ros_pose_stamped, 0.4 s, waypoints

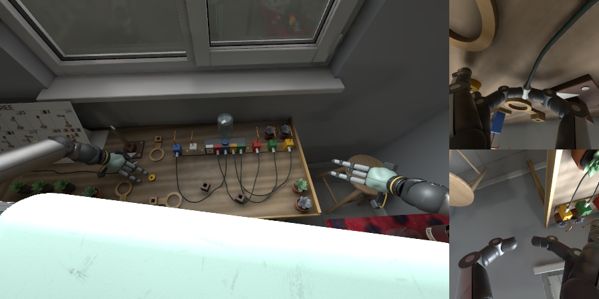R 430 -461 937, 62 12 -77, -3 99 13, 21, tips 0 -20 129, 23 102 129, 0 19 130, -23 103 129. L 409 482 777, 24 -35 -91, 68 73 -10, 6, tips 0 15 127, 23 -89 139, 0 -8 131, -23 -84 143. Base. Camera 119 9 1556, 48 6 -88, 12 -99 0
right_pose: {position: {x: 0.4302, y: -0.4615, z: 0.9366}, orientation: {x: 0.007, y: 0.941, z: 0.065, w: 0.331}}
right_gripper: {position: 0.0213}
right_thumb: {thumb_x: 0.0000, thumb_y: -0.0202, thumb_z: 0.1286}
right_index: {index_x: 0.0230, index_y: 0.1023, index_z: 0.1291}
right_middle: {middle_x: 0.0000, middle_y: 0.0188, middle_z: 0.1303}
right_ring: {ring_x: -0.0230, ring_y: 0.1027, ring_z: 0.1289}
left_pose: {position: {x: 0.4086, y: 0.4823, z: 0.7766}, orientation: {x: 0.349, y: 0.912, z: -0.122, w: 0.180}}
left_gripper: {position: 0.0059}
left_thumb: {thumb_x: 0.0000, thumb_y: 0.0152, thumb_z: 0.1273}
left_index: {index_x: 0.0230, index_y: -0.0894, index_z: 0.1392}
left_middle: {middle_x: 0.0000, middle_y: -0.0084, middle_z: 0.1307}
left_ring: {ring_x: -0.0230, ring_y: -0.0840, ring_z: 0.1431}
base: {forward: 0.0000, left: 0.0000, turn_left: 0.000}

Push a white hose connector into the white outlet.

right_pose: {position: {x: 0.4291, y: -0.4620, z: 0.9369}, orientation: {x: 0.007, y: 0.941, z: 0.066, w: 0.331}}
right_thumb: {thumb_x: 0.0000, thumb_y: -0.0200, thumb_z: 0.1285}
right_index: {index_x: 0.0230, index_y: 0.1023, index_z: 0.1290}
right_middle: {middle_x: 0.0000, middle_y: 0.0187, middle_z: 0.1303}
right_ring: {ring_x: -0.0230, ring_y: 0.1027, ring_z: 0.1292}
left_pose: {position: {x: 0.4144, y: 0.4261, z: 0.8345}, orientation: {x: 0.340, y: 0.912, z: -0.166, w: 0.161}}
left_gripper: {position: 0.0000}
left_thumb: {thumb_x: 0.0000, thumb_y: 0.0058, thumb_z: 0.1238}
left_index: {index_x: 0.0230, index_y: -0.0796, index_z: 0.1449}
left_middle: {middle_x: 0.0000, middle_y: 0.0083, middle_z: 0.1202}
left_ring: {ring_x: -0.0230, ring_y: -0.0860, ring_z: 0.1421}
